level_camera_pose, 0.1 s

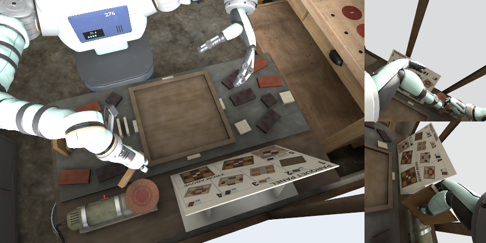R -107 640 163, -6 99 9, 87 10 -48, 9, tips 13 29 104, 19 51 105, 5 51 105. L 90 389 303, -66 44 -62, -75 -29 59, 81, tips 13 10 103, 20 -89 104, 5 -89 105. Base. Camera 861, 3 91 41, 100 -3 0
R473660291494599509587510452009t500500500i500500500m500500500 L523597326434544438425471559081t500500500i500500500m500500500 B500500500

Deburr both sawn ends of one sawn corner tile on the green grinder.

R479661278491599510574513435000t502515495i499492497m500492497 L523597326434543438425471559081i499500500
